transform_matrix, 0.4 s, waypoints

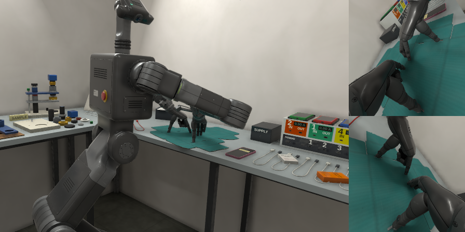R 425 11 14, 4 4 -100, 68 73 6, 96, tips 18 -18 121, 21 106 124, 4 106 125, -13 107 122, -28 104 102. L 420 139 16, 5 -5 -100, -76 65 -7, 76, tips 18 16 122, 15 -105 124, 6 -44 74, -10 -40 66, -21 -39 60. Base. Camera -479 -1054 395, 57 80 -19, 82 -57 5
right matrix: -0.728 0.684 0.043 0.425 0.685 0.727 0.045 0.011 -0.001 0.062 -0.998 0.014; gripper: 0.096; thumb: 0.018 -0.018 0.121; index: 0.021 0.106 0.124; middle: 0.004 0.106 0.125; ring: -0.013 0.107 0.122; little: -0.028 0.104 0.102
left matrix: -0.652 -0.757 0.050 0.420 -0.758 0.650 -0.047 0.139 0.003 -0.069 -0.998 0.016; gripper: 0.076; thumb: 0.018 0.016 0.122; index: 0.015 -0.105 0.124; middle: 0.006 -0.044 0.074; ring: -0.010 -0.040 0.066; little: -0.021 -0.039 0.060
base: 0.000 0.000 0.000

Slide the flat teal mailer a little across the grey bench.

right matrix: -0.757 0.651 0.050 0.443 0.653 0.755 0.061 0.012 0.002 0.079 -0.997 0.024; thumb: 0.013 -0.004 0.125
left matrix: -0.625 -0.778 0.060 0.432 -0.781 0.623 -0.051 0.143 0.002 -0.078 -0.997 0.024; gripper: 0.067; thumb: 0.012 0.008 0.124; index: 0.015 -0.106 0.124; middle: 0.006 -0.044 0.075; ring: -0.010 -0.040 0.067; little: -0.021 -0.038 0.061
